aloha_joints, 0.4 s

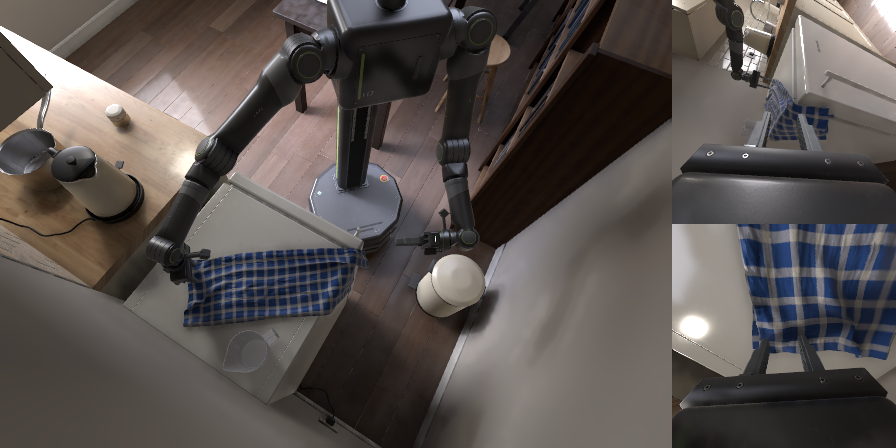R joints 23 57 39 52 -82 55, 434 -703 26, 0 0 -100, 100 -2 0, 41. L joints 31 -3 50 79 -94 4, 508 -45 56, -26 -95 -16, -21 22 -95, 37. Torso joints 800. Camera 836 -354 1103, -38 11 -92, 25 97 1
[0.543, -0.056, 0.876, 1.385, -1.646, 0.077, 0.34, 0.406, 0.995, 0.685, 0.914, -1.429, 0.967, 0.37, 0.800]

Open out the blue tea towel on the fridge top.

[0.543, -0.056, 0.878, 1.384, -1.646, 0.078, 0.34, 0.401, 0.998, 0.679, 0.921, -1.425, 0.958, 0.27, 0.800]
